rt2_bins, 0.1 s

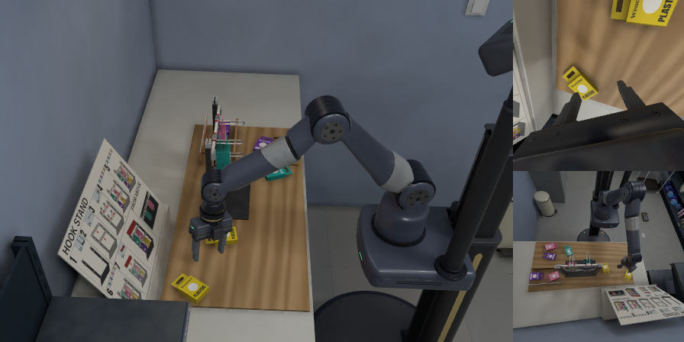R 622 138 108, 8 16 -98, -83 -54 -16, 70. Base. Camera 498 1147 1277, 0 -76 -65, -100 -2 3

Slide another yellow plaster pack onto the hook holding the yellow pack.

0 137 140 119 119 131 147 93 128 128 128
